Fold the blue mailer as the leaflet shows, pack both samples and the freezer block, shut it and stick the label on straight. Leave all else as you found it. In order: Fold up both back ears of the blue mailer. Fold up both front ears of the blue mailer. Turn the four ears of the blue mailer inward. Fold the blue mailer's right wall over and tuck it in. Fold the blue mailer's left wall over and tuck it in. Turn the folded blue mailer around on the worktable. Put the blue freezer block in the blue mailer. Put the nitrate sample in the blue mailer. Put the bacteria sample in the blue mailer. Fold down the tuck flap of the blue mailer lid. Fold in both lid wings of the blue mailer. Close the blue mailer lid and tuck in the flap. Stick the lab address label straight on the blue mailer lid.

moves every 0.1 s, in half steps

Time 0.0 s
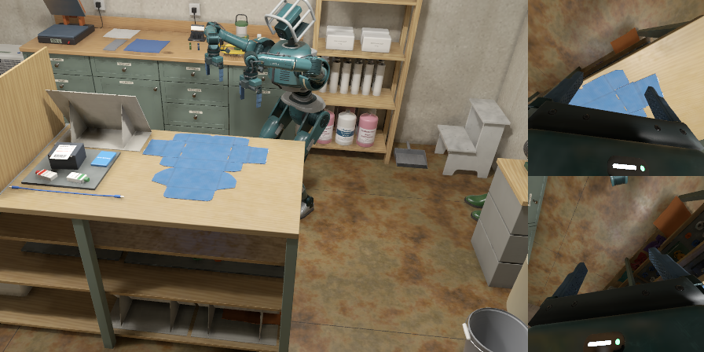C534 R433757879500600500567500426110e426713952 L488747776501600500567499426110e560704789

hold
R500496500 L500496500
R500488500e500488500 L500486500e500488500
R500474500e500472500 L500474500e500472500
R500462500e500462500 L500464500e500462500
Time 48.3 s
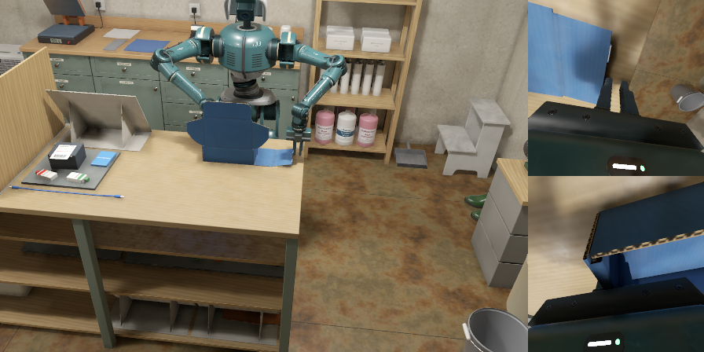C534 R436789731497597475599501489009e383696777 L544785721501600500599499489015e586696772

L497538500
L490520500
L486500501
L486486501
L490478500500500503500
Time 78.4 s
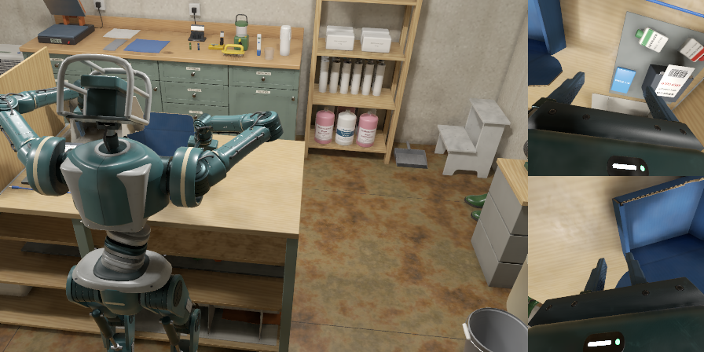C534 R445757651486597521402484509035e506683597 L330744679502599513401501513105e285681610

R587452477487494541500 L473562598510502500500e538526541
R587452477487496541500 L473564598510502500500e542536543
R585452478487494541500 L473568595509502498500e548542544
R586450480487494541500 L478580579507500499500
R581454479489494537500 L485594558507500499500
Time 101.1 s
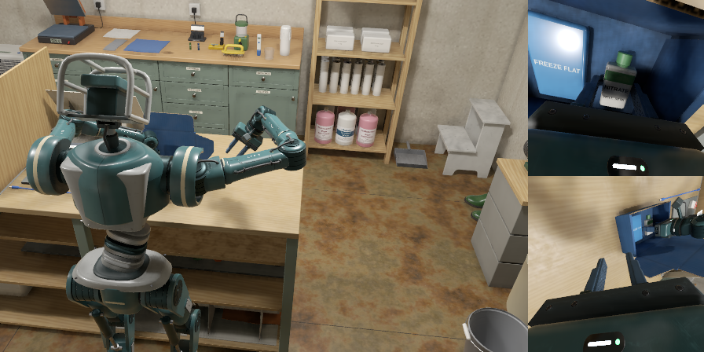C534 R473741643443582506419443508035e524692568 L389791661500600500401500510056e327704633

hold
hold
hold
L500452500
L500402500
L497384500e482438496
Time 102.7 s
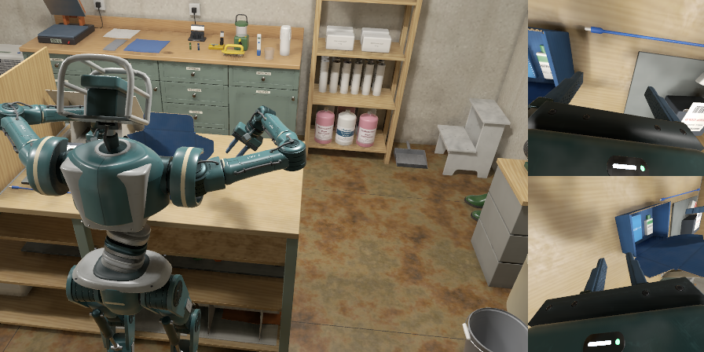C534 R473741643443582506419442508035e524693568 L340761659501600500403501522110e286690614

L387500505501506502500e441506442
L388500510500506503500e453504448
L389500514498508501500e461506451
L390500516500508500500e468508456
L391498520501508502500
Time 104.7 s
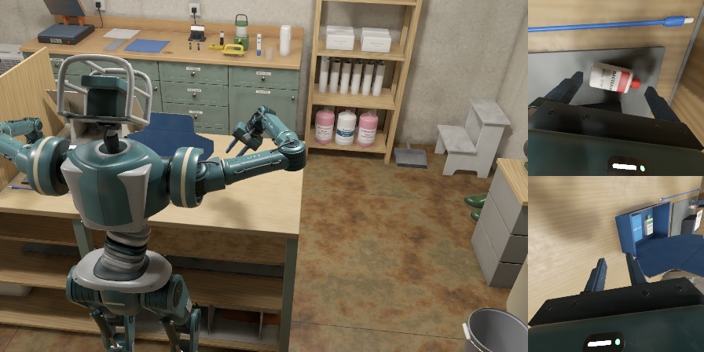C534 R473741643443582506419443508035e524693568 L272783669500600500407500538110e272701599

L503544498
L500528500
hold
hold
L500500500500500500460
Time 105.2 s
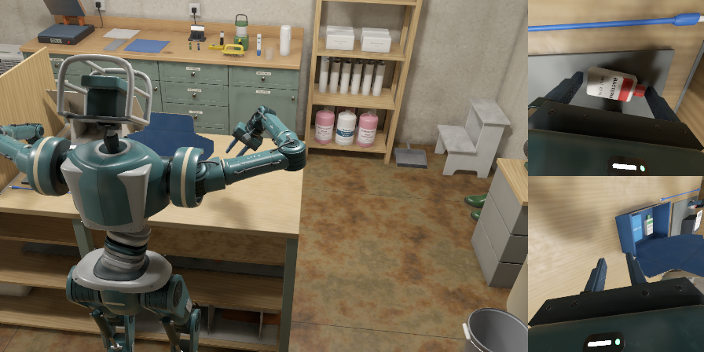C534 R473741643443582506419443508035e524693568 L272788669500600500407500538110e273703600

L500500500500500500460
L500500500500500500460
L500500500500500500460
L500500500500500500490
L500500500500500500490
L500500500500500500490
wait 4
L500448500
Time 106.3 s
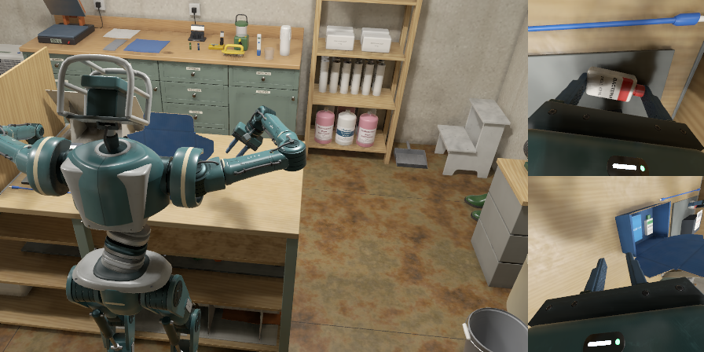C534 R473741643443582506419443508035e524693568 L272788669500600500407500538091e273703600

L502398499e486462476
L508380497e486456476
L519392495
L555430489499498498500
L593468482499494498500
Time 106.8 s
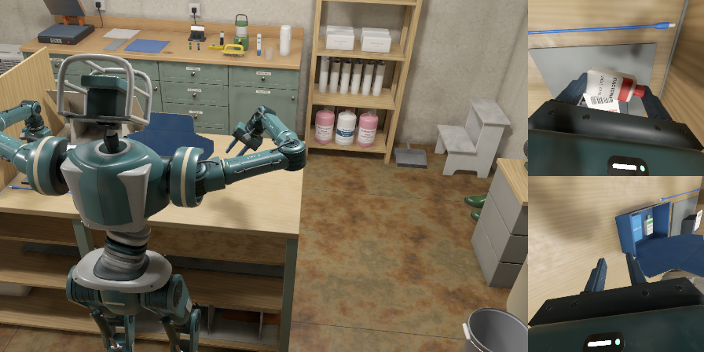C534 R473741643443582506419443508035e524693568 L279762667500600500407500537091e269694594

L611490479500494500500
L615498478500494500500
L617502476499492498500e513486520
L617502476499492498500
L615498478499494498500
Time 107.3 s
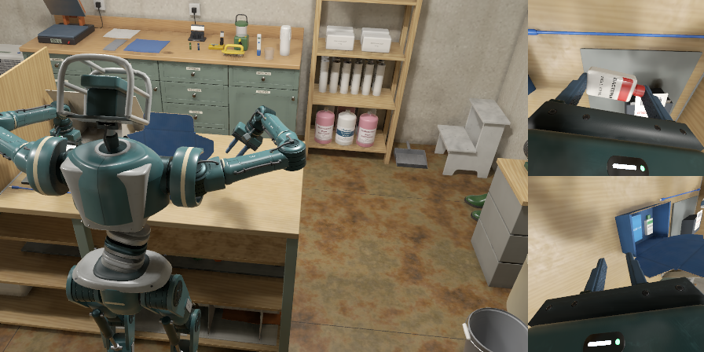C534 R473741643443582506419443508035e524693568 L310761661500600501405499530091e272692598

L615500478499494498500
L616500482499494498500
L617500484499494498500e547484552
L617500486499494498500e558482556
L618500491500494500500e563488557
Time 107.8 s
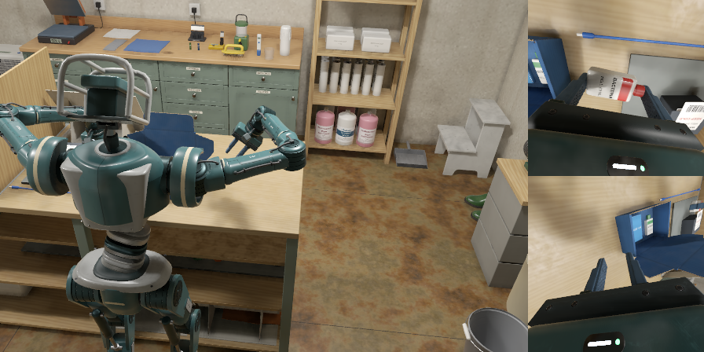C534 R473741643443582506419443508035e524693568 L342761656500600500403500525091e284689612

L617500494500492500500e574492558
L617500496500492497500e582492555
L617500499500494497500
L616498502500494500500
L616498502500494500500
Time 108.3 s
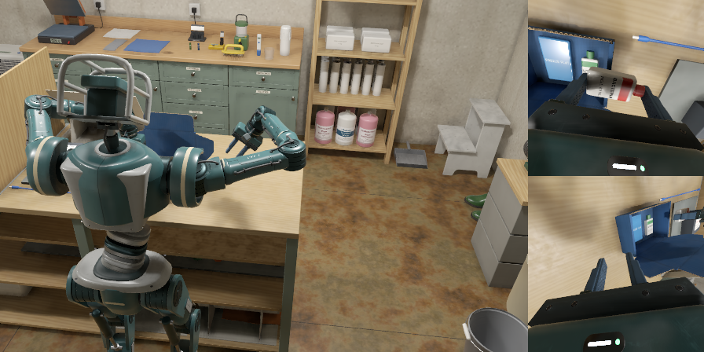C534 R473741643443582506419443508035e524693568 L374761656500600500402500518091e308688627

L616500502502494499500e602500532
L616500502502494499500e603502523
L614504502502494499500e605508516
L601524502499494498500e594522509
L582540501499496498500e579530503
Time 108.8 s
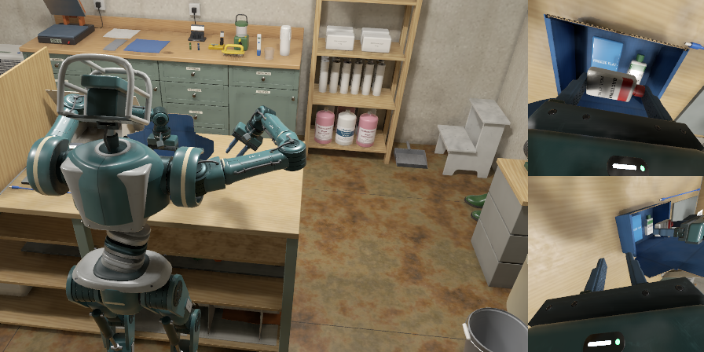C534 R473741643443582506419443508035e524693568 L405763657500600500401500512091e337690633

L546530500502498499500
L511510501
L497500502
hold
hold
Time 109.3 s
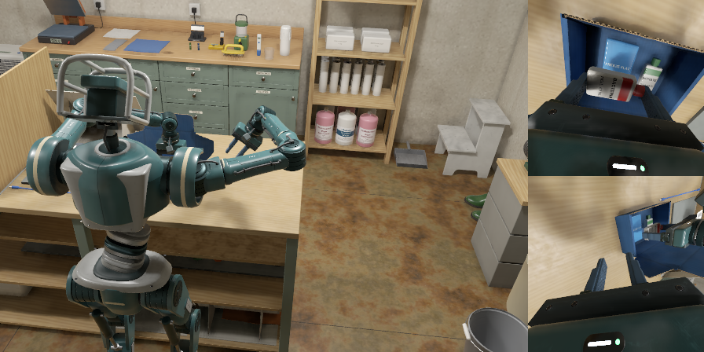C534 R473741643443582506419443508035e524693568 L411767657500600500401500511091e343693633

hold
hold
L498500501
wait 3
L501532502
L504566502499498498500
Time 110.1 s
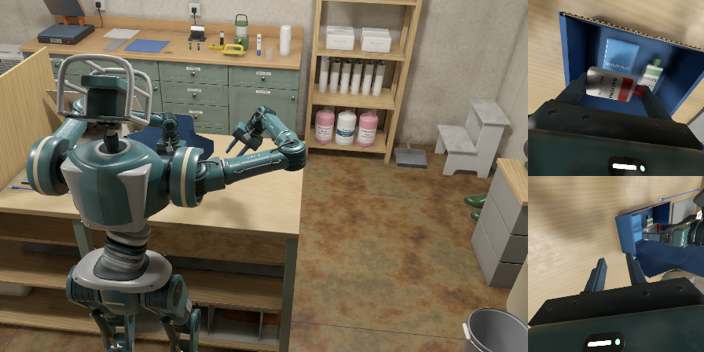C534 R473741643443582506419443508035e524693568 L411770657500600500401500511091e343695633

L504578502
L501568502500500500500
L500550500
L500532500500500500513
L500516500
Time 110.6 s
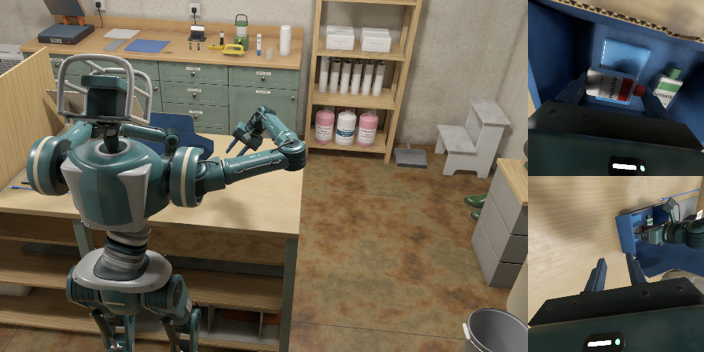C534 R473741643443582506419443508035e524693568 L412786657500600499401500511094e346705633

hold
hold
hold
hold
R481490515474514516510 L500450500e494462502
R464480531449528533500 L499402498
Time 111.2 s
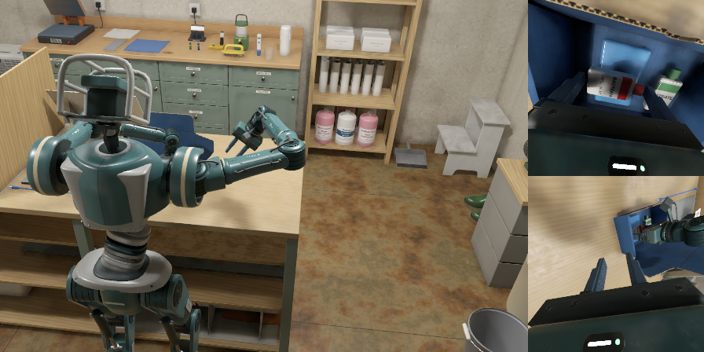C534 R472740645439579503422440516039e523692571 L412783657500600499401500511104e345702633

R457476539443532538500 L493386501
R457474539443532538500 L480396498498498497506
R458470541441530539500 L452424494487486480500e411468497
R460470542441530539500e467518552 L426458490475472461500
R458472544443532538500e472518542 L409474491470466452500
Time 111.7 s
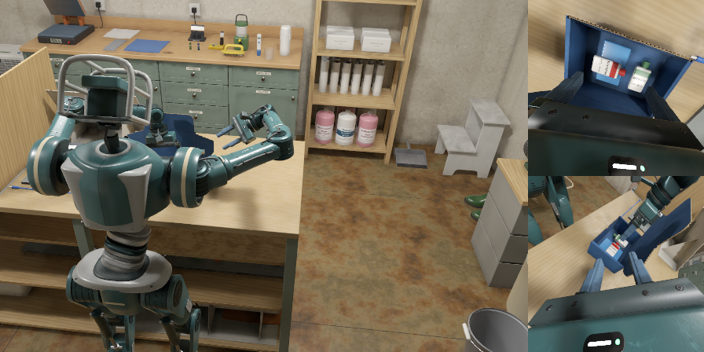C534 R461732656413548488459442570045e514696589 L402759656516598492401516499110e325692632

R460470542443532538500e478522530 L401480491470466452500
R465472540443532538500e486528521 L400480490470466452500
R468474540443532538500e492522512 L399478491469466451500
R472478535443532538500 L397476492469466451500
R469480532446530535500 L397476495470466452500
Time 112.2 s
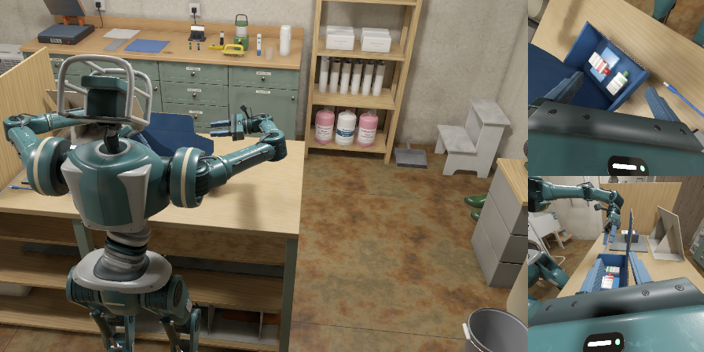C534 R451725667401510502500483599045e511702594 L374753653563575479425552459110e285704614

R448482534465520523500 L398474497470466452500e417528405
R426484536485508510500 L402474501469466451500e436520413
R445492524495502504500 L417476517463466453500
R481500508 L441476539454470458500e492532481
L481476566443478466500e529552530
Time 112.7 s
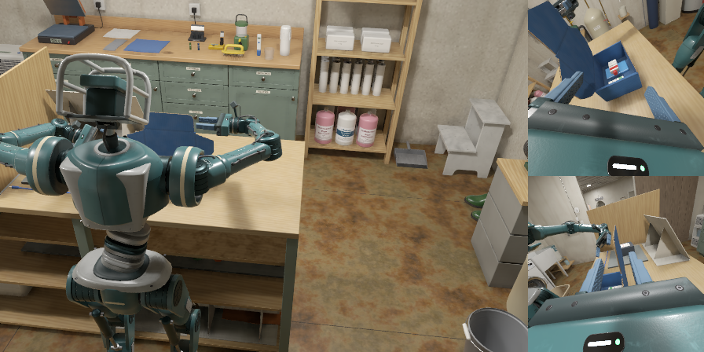C534 R438722674400500510510501600045e507703598 L351745657593533487470555422110e271711596

L510480587434486471500e562566566
L529484594430488473500e582570575
L542488589433490477500e593566569
L564492574449492481500e594556558
L584494558468496489500e590542546
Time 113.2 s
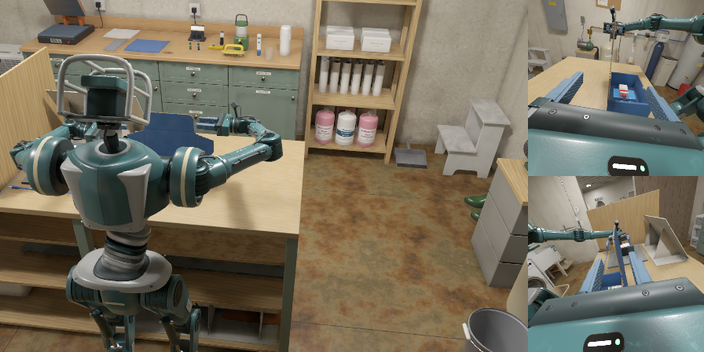C534 R438722674401500510510500599045e507703598 L359741680599503488488506401110e293728613

L603498536485498497500e580540533
L606500518e569538519
R500498500 L567500508500498500500e542524508
L522498503e512508503
L503500500
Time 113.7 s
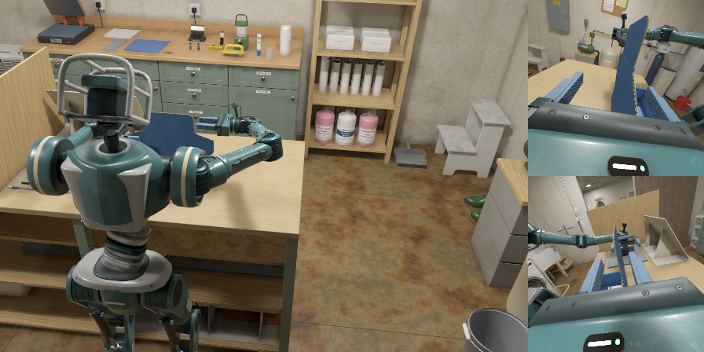C534 R439722674401500510510500599045e507703598 L378741685599500489489500401110e307736618

hold
hold
hold
hold
L502500499
hold
